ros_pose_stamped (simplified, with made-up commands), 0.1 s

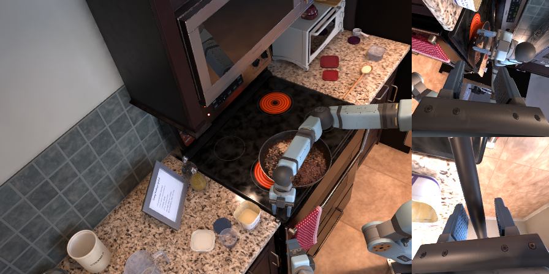R 676 -99 103, 11 28 -95, -93 35 0, 45. L 678 93 169, 9 -95 -31, -4 -31 95, 50. Camera 792 646 1450, 8 -66 -74, -98 8 -18
right_pose: {position: {x: 0.6757, y: -0.0992, z: 0.1034}, orientation: {x: -0.562, y: 0.813, z: 0.086, w: 0.128}}
right_gripper: {position: 0.0451}
left_pose: {position: {x: 0.6777, y: 0.0927, z: 0.1687}, orientation: {x: 0.809, y: 0.009, z: 0.047, w: 0.586}}
left_gripper: {position: 0.0499}

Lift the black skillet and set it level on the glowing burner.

right_pose: {position: {x: 0.6737, y: -0.1029, z: 0.1144}, orientation: {x: -0.562, y: 0.813, z: 0.086, w: 0.128}}
left_pose: {position: {x: 0.6776, y: 0.0928, z: 0.1689}, orientation: {x: 0.809, y: 0.009, z: 0.047, w: 0.586}}
